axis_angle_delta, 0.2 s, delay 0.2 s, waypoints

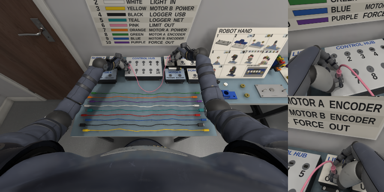R 699 -182 67, 5 57 -82, 100 -9 0, 10, tips 15 29 124, 15 65 125, 7 44 68, -10 41 61, -22 40 56. L 628 103 64, 5 -57 -82, -100 -9 1, 10, tips 15 -29 124, 15 -65 125, 7 -44 68, -10 -41 61, -22 -40 55. Base. Head 0 63. Camera 113 0 667, 45 0 -89, 0 -100 0

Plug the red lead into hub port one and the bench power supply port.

right position: -0.3 -1.2 3.3; gripper: 1.1; thumb: 0.0 0.0 0.0; index: 0.0 0.0 0.0; middle: -0.1 0.0 0.6; ring: 0.0 -0.1 0.5; little: 0.0 0.0 0.3
left position: -0.4 1.2 3.2; rotation: 0.02 -1.00 0.06 0.5; gripper: 1.0; thumb: 0.0 0.0 0.0; index: 0.1 0.1 0.0; middle: 0.0 0.0 0.6; ring: 0.0 0.0 0.4; little: 0.1 0.1 0.3
base: 0.0 0.0 -0.1
